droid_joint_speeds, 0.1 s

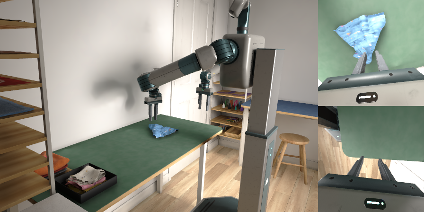R joints 76 57 -111 131 -118 71 -6, 407 -278 916, 0 0 -100, 100 -6 0, 56. L joints 63 25 -85 88 66 -82 49, 613 107 875, 1 0 -100, 25 97 0, 34. Torso joints 856. Base. Camera -464 1469 1396, 58 -78 -24, -80 -61 2

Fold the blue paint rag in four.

[-0.04, -0.41, 0.08, -0.19, 0.10, 0.10, 0.14, 0.58, 0.03, 0.14, -0.10, 0.25, 0.02, -0.04, -0.51, 0.73, 0.000, 0.000, 0.000, 0.00]
